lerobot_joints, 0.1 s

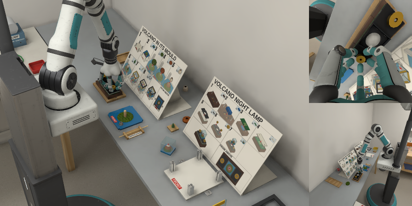R joints -33 30 127 0 23 55, 399 220 928, 0 0 -100, 93 -38 0, 35, tips 0 -25 146, 24 -8 146, 15 21 146, -15 21 146, -24 -8 147. Torso joints 785. Base. Camera -352 -1268 2196, 43 64 -64, 83 -55 0
{"j1.pos": -32.8, "j2.pos": 30.0, "j3.pos": 127.3, "j4.pos": 0.2, "j5.pos": 22.7, "j6.pos": 54.7, "grip.pos": 22, "thumb_x.pos": 0.0, "thumb_y.pos": -25.3, "thumb_z.pos": 146.2, "index_x.pos": 24.2, "index_y.pos": -8.0, "index_z.pos": 146.4, "middle_x.pos": 15.1, "middle_y.pos": 20.9, "middle_z.pos": 146.3, "ring_x.pos": -15.3, "ring_y.pos": 20.5, "ring_z.pos": 146.3, "little_x.pos": -24.2, "little_y.pos": -8.1, "little_z.pos": 146.8, "t1.pos": 784.5, "forward.pos": 0.0, "left.pos": 0.0, "turn_left.pos": 0.0}

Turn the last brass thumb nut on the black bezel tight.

{"j1.pos": -32.8, "j2.pos": 30.0, "j3.pos": 127.1, "j4.pos": 0.1, "j5.pos": 22.9, "j6.pos": 27.8, "grip.pos": 22, "thumb_x.pos": 0.0, "thumb_y.pos": -25.2, "thumb_z.pos": 146.2, "index_x.pos": 24.0, "index_y.pos": -8.0, "index_z.pos": 146.4, "middle_x.pos": 15.2, "middle_y.pos": 21.0, "middle_z.pos": 146.2, "ring_x.pos": -15.3, "ring_y.pos": 20.3, "ring_z.pos": 146.3, "little_x.pos": -24.5, "little_y.pos": -8.2, "little_z.pos": 147.0, "t1.pos": 784.5, "forward.pos": -0.1, "left.pos": 0.2, "turn_left.pos": 0.0}
